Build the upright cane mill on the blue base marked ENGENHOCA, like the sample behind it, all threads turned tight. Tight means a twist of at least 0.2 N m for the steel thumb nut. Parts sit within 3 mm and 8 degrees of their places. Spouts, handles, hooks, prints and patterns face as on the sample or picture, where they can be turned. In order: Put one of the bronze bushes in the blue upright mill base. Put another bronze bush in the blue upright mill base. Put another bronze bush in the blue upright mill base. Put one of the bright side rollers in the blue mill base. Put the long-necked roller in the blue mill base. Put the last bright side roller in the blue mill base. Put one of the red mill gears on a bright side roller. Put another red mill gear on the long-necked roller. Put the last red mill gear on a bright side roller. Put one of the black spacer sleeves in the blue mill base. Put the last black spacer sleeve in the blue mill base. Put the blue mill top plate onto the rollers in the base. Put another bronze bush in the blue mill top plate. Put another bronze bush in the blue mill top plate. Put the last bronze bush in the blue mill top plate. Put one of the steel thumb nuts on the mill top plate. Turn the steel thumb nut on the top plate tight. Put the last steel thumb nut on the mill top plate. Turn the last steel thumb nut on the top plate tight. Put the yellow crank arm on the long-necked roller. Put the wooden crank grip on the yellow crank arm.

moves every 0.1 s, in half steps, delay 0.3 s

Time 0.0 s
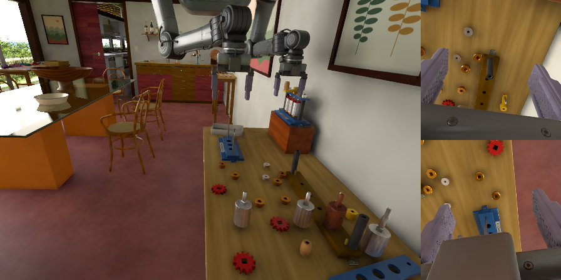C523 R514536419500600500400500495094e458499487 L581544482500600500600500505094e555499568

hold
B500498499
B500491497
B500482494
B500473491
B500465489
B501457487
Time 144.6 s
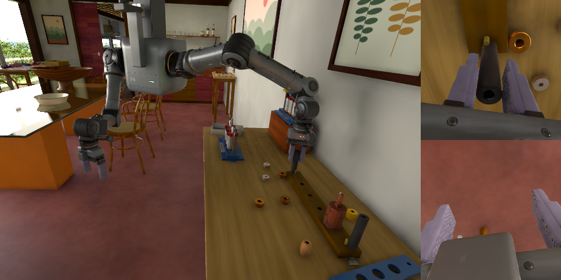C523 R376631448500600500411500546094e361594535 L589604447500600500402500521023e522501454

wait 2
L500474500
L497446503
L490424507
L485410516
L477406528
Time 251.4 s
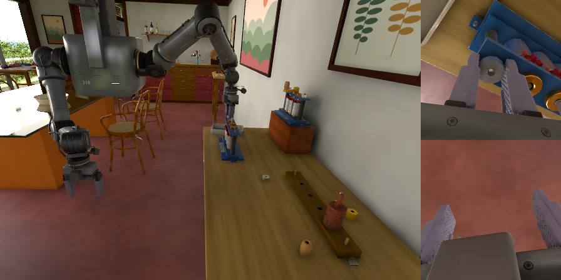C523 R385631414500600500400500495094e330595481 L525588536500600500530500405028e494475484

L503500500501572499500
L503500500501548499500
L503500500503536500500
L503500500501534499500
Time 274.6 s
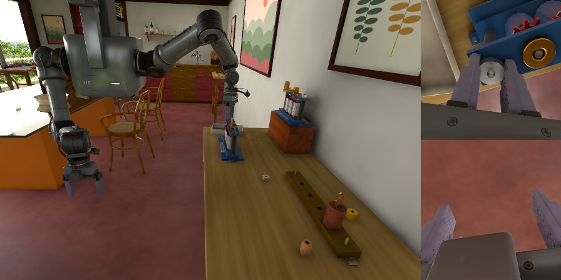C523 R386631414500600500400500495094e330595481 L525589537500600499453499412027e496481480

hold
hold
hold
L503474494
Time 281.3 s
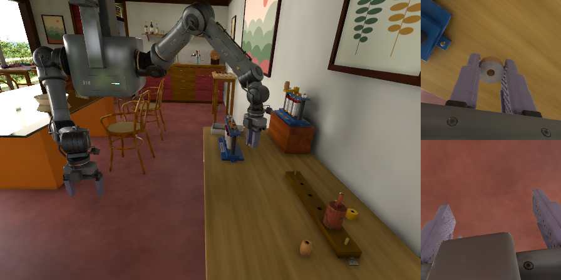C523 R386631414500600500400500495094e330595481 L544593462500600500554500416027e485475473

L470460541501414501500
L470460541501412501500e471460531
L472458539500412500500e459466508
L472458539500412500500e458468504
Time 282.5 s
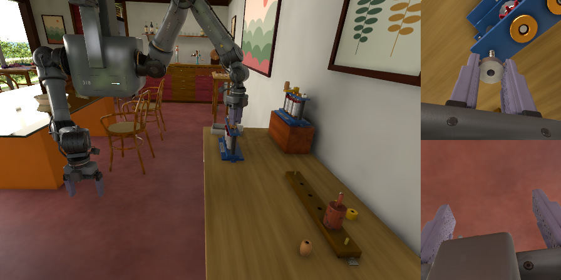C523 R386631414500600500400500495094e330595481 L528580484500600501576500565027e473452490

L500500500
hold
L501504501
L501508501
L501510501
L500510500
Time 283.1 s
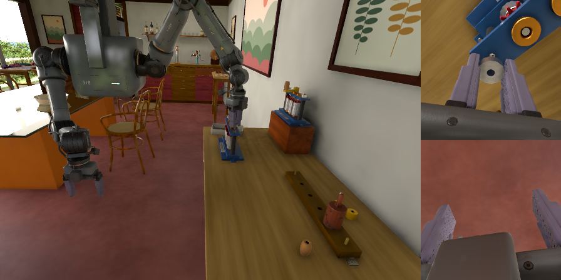C523 R386631414500600500400500495094e330595481 L528581484500600500576500565027e475454489

L500508500
L500508500
L500508500
L500510500
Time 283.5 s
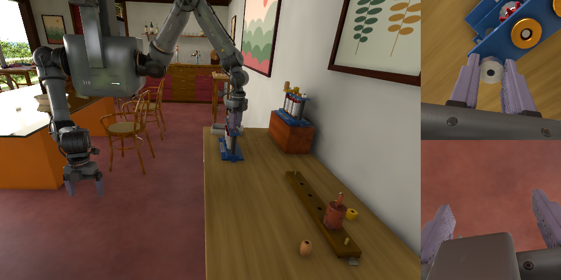C523 R386631414500600500400500495094e330595481 L528584485500600500576500565027e476455489

L500510500
L500508500
L500508500
L500508500
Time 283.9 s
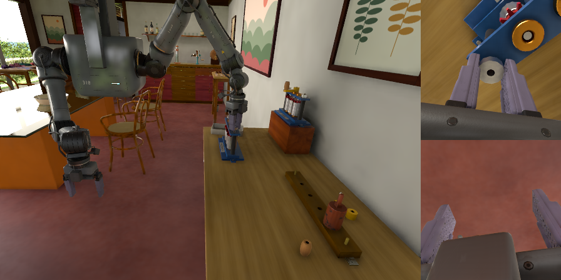C523 R386631414500600500400500495094e330595481 L528586485500600500576500565027e478456488

hold
L500500500
hold
hold
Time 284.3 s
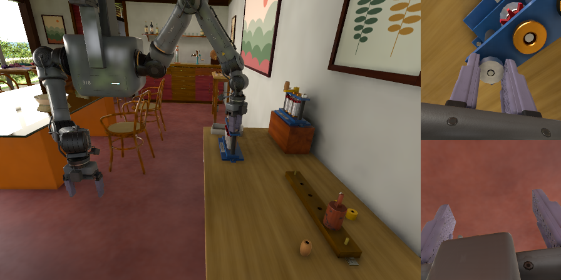C523 R386631414500600500400500495094e330595481 L528587485500600500576500565027e479457488

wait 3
L500500500500506500500
L500500500501544499500
L500500500501586499500
L500500500501602499500
L500500500501600499500
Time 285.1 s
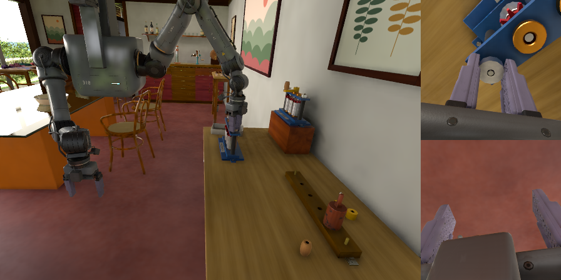C523 R386631414500600500400500495094e330595481 L528587485500600500577500564027e479457488

L500500500501576499500
L500500500501548499500
L500500500501536499500e497502492
L500500500501536499500
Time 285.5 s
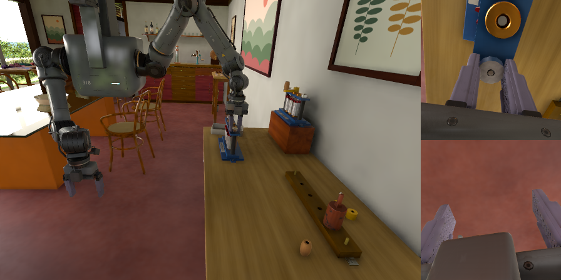C523 R386631414500600500400500495094e330595481 L528587485500600500600500498027e476460480

L500500500501536499500
L497500500501540499500
L499500499501564499500
L499500499501586499500
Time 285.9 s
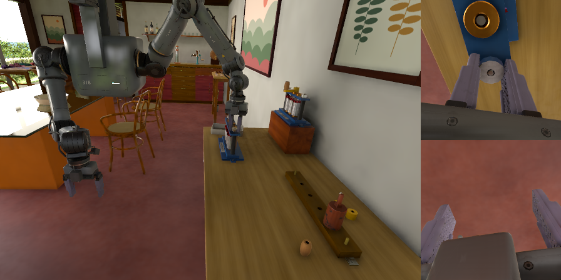C523 R386631414500600500400500495094e330594481 L528587485500600500594500465027e475461478

L499500501500572500500
L499500501500550500500
L497500500501538499500
L497500500500534500500
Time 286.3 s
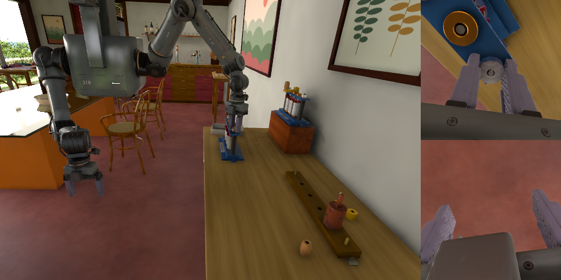C523 R386631414500600500400500495094e330594481 L528587485500600501567500426027e474464473

L497500500500534500500
L497500500500540500500e497504494
L497500500500564500500
L497500500500592500500
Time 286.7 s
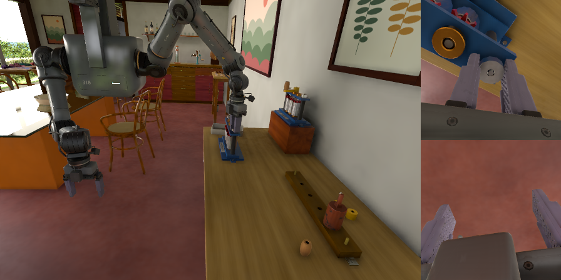C523 R386631414500600500400500495094e330594481 L528587485501600500539500408027e473466469

L499500501500604500500
L499500501501606501500
L499500501503606500500e495524479
L499500501500600500500
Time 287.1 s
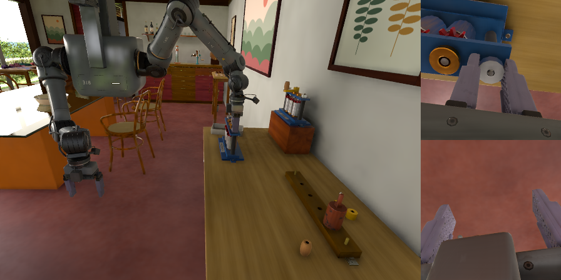C523 R386631414500600500400500495094e330595481 L528587485501600500490500401027e472469466

L499500501503576500500
L499500501503548500500
L499500501501536499500
L499500501501536499500
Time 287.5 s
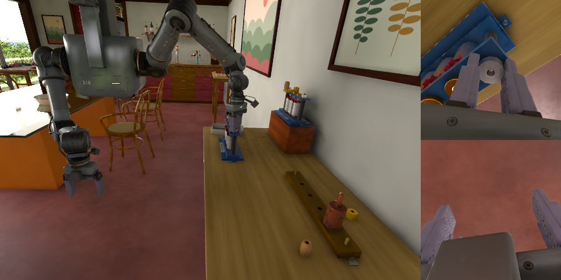C523 R386631414500600500400500495094e330595481 L528587485501600499422500438027e471474461

L499500501503536500500
L499500501501538499500
L499500501501564499500
L499500501503592500500e495520485
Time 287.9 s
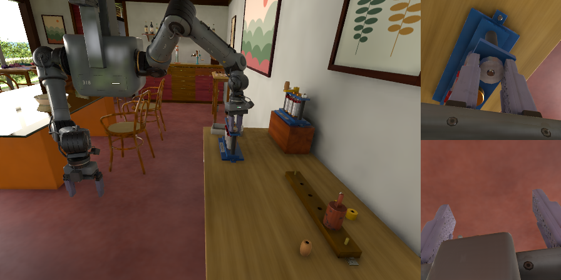C523 R386631414500600500400500495094e330595481 L528587485501600499405500467027e470477459

L499500501503604500500
L499500501501606499500
L499500501501606499500
L499500501501606499500e495526485
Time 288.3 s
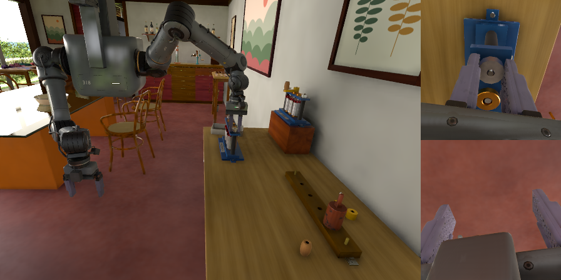C523 R386631414500600500400500495094e330594481 L528587485500600499401500516027e470480456

L499500501501606499500
L499500501501606499500
L500500500501606499500
L500500500501602499500e495520490
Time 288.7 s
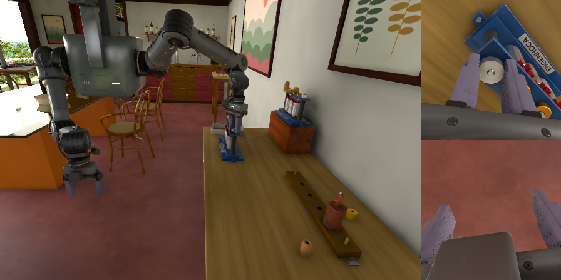C523 R386631414500600500400500495094e330594481 L528587485500600499444500583027e469486452

L500500500501588499500
L500500500501568499500
L500500500501538499500
hold
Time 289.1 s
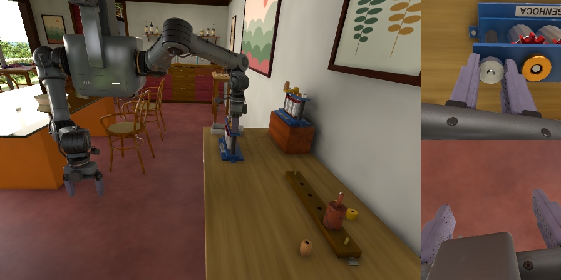C523 R386631414500600500400500495094e330595481 L528587485500600500521500598027e469492450

hold
L500502500500500500510
hold
hold
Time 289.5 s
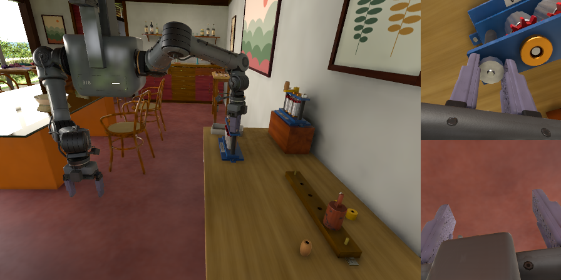C523 R386631414500600500400500495094e330595481 L528587485500600500551500586027e469494449

hold
hold
hold
L500498500501492499500
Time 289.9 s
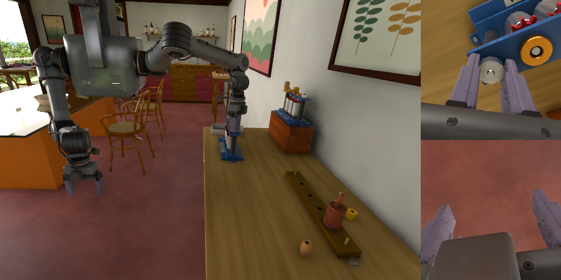C523 R386631414500600500400500495094e330595481 L528587485500600500552500586028e469494449

L500498500500456500500
L500500500500418500500
L500500500500400500500
L500500500500398500500e502470513
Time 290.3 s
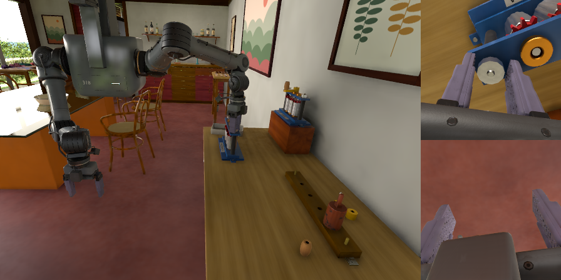C523 R386631414500600500400500495094e330595481 L528587485500600500549500587037e468494449

L500500500500398500500
L500500500499398499500
L500500500499398499500
L500500500500398500500e503470517
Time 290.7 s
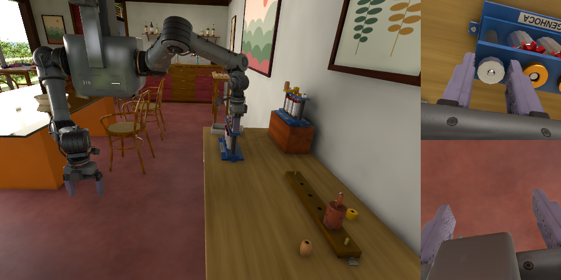C523 R386631414500600500400500495094e330595481 L528588485500600500482500598037e469489451

L500500500500398500500
L500500500500398500500
L500500500500398500500
L500500500500398500500e503472520
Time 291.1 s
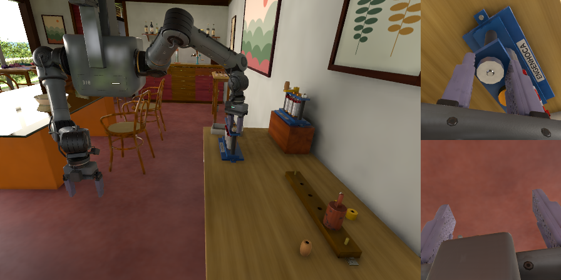C523 R386631414500600500400500495094e330594481 L528588485500600500417500556037e469483454

L500500500500398500500
L500500500499398499500
L500500500499398499500
L500500500500398500500e505474524
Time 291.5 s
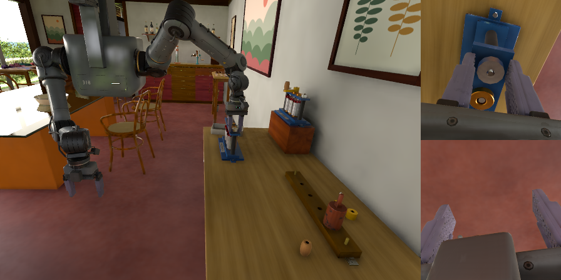C523 R386631414500600500400500495094e330594481 L528588485500600500402500481037e470478458

L500498500500398500500
L500498500500398500500
L500500500500398500500
L500500500500398500500e508476529
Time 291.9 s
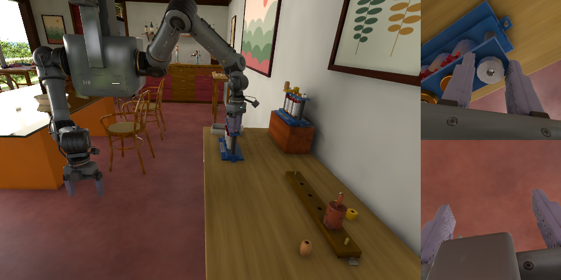C523 R386631414500600500400500495094e330595481 L528588485501600500444500417037e471472463

L500500500500400500500
L500500500500400500500
L500500500500398500500
L500500500500398500500e510478534
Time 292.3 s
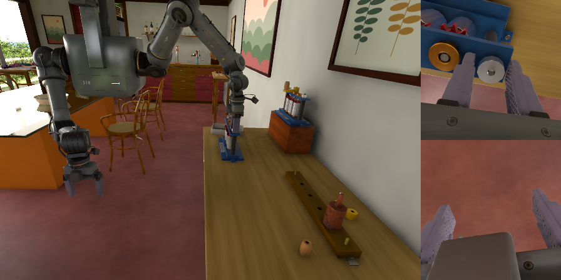C523 R386631414500600500400500495094e330595481 L528587485501600500519500402037e472467468

L499500501500398500500
L500500500500398500500
L500500500500398500500
L500500500500398500500
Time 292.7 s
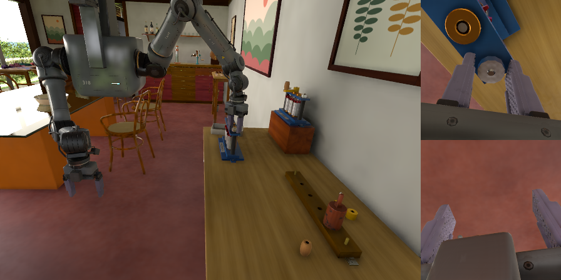C523 R386631414500600500400500495094e330595481 L528588485500600500583500444037e474462475

L500500500500398500500
L500500500500402500500e513486539
L500500500500414500500
L500500500500434500500
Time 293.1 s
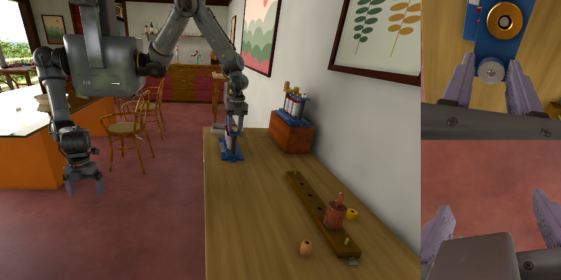C523 R386631414500600500400500495094e330595481 L528588485500600500598500519037e477459482

L500500500500462500500
L500500500
hold
L500500500500500500479
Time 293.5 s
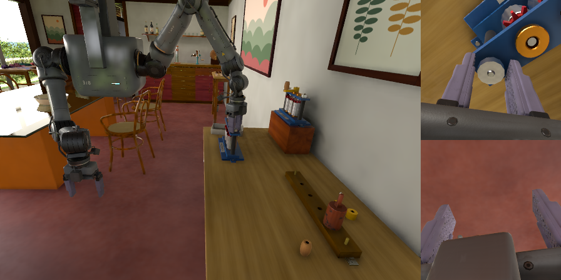C523 R386631414500600500400500495094e330595481 L528588485500600500567500574037e479457489

hold
hold
hold
hold
hold
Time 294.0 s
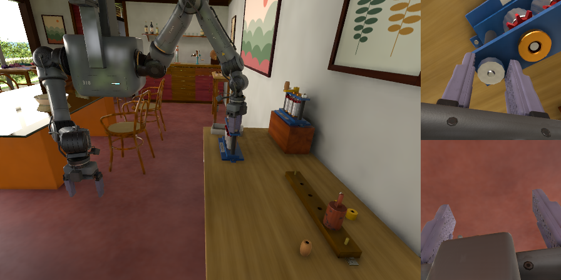C523 R386631414500600500400500495094e330595481 L528588485500600500562500578037e479457489

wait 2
L500500500500544500500
L500500500500588500500
L500500500500602500500
L500500500500602500500
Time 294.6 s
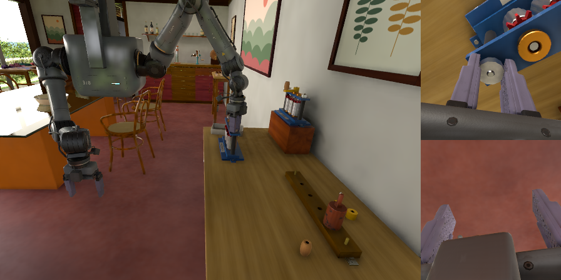C523 R386631414500600500400500495094e330595481 L528588485500600500562500578027e479457489

L500500500500602500500e489512468
L499500499500596500500
L499500499500572500500
L499500499500548500500
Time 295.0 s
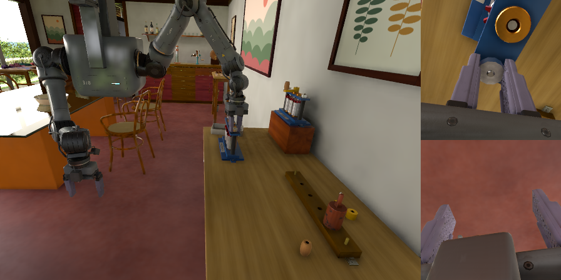C523 R386631414500600500400500495094e330595481 L528588485500600500599500517027e477459482

L499500499500536500500
L499500499500534500500
L499500499500534500500
L499500499500538500500
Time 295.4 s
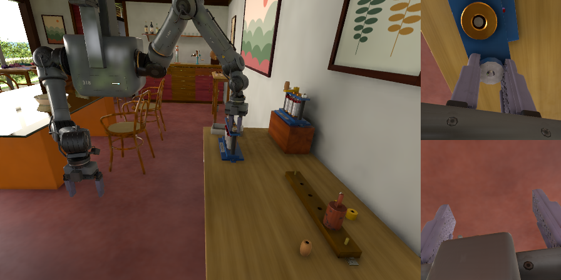C523 R386631414500600500400500495094e330595481 L528588485500600500592500461027e475462476

L499500499500562500500e494508486
L497500500500588500500
L497500500500600500500
L497500500500602500500
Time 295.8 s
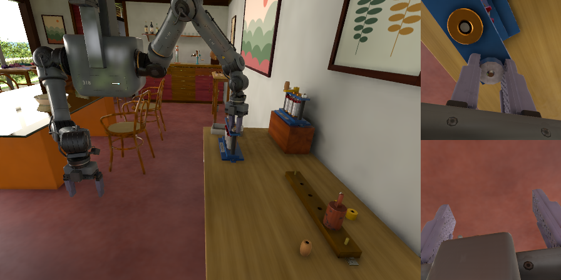C523 R386631414500600500400500495094e330595481 L528588485500600500578500437027e474463474

L497500500500602500500e492518473
L497500500500602500500
L497500500500602500500
L497500500501602499500
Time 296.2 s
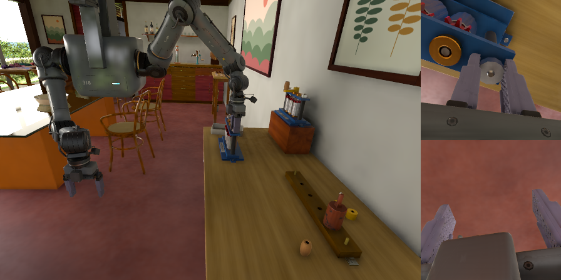C523 R386631414500600500400500495094e330595481 L528588485500600500517500401027e473468468

L497500500501602499500e492522479
L499500501501602499500
L499500501501602499500
L499500501501602499500
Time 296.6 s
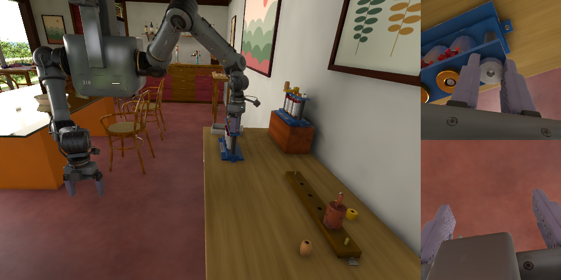C523 R386631414500600500400500495094e330594481 L528588484500600500442500419027e471473462

L499500501501602499500e494524480
L499500501501602499500
L499500501501602499500
L499500501501602499500
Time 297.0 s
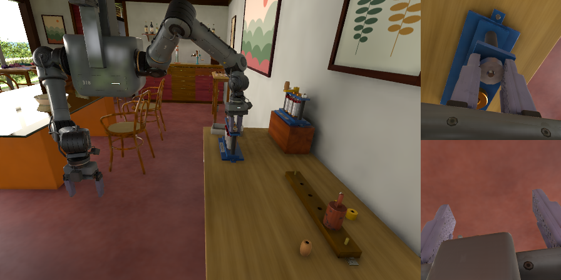C523 R386631414500600500400500495094e330595481 L528588484500600500401500484027e470479457

L499500501501602499500e494522486
L499500501501602499500
L500500503501602499500
L501500501501602499500
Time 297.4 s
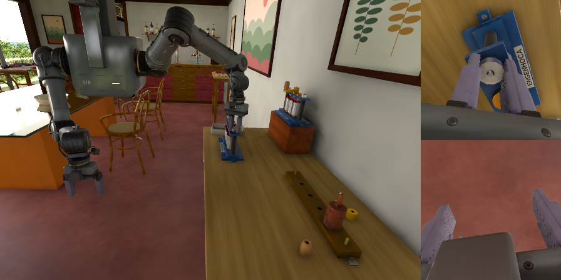C523 R386631414500600500400500495094e330594481 L528588484500600500419500558027e469484453

L500500500500602500500
L500500500500598500500e497524489
L500500500500586500500
L500500500500568500500e499500499
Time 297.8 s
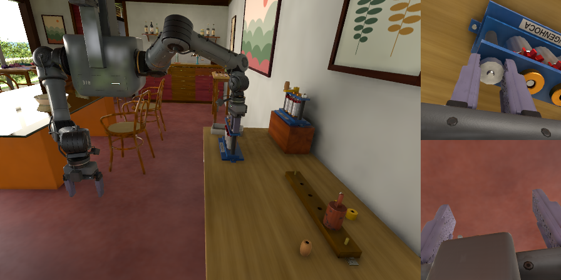C523 R386631414500600500400500495094e330595481 L528588485500600500484500599027e469490451

L500500500500538500500
hold
hold
L500500500500500500511
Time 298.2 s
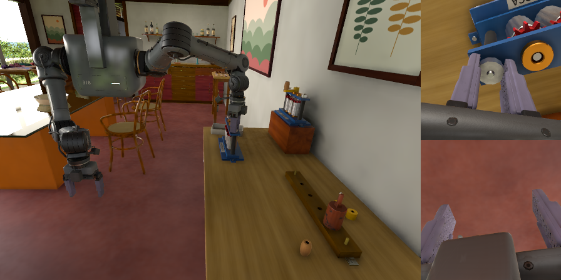C523 R386631414500600500400500495094e330595481 L528588485500600500547500588027e469494449

hold
hold
hold
L500500500500492500500
